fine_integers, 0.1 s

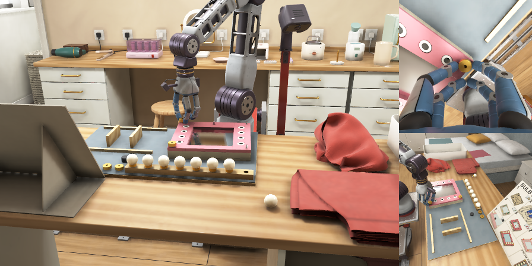R 535 -157 868, 0 0 -100, -76 -65 1, 24, tips 18 -20 147, 18 20 147, -18 9 143, -18 -7 143. Base. Camera 1786 86 1314, -92 -15 -37, -15 99 -2
53477,-15734,86816,28455,-13217,-53,2383,1802,-2010,14685,1842,1973,14681,-1842,937,14313,-1842,-713,14303,0,0,0

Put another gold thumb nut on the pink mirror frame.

52902,-16435,86916,30850,-5670,-35,3067,1802,-2392,14593,1842,2332,14583,-1842,1637,14413,-1842,-1513,14403,-1,-13,0
